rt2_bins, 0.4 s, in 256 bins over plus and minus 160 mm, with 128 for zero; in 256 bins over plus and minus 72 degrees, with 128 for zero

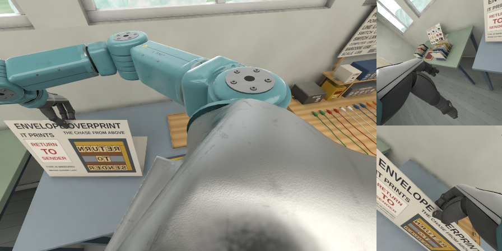R 558 -243 285, -9 20 -98, 38 -90 -22, 0, tips 16 41 123, 24 53 124, 6 52 125. L 407 309 379, 0 0 -100, -100 0 0, 96, tips 15 12 123, 21 -106 124, 4 -106 125. Base. Head -70 51. Camera 49 -72 686, 22 -60 -77, -94 -34 0

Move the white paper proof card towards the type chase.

0 139 102 112 140 133 129 255 128 128 128 128 127 128 128 128 128 128 128 128 128 128 128 0 128 128 128 128 128 128 128 128 128 128 128 128 128 128
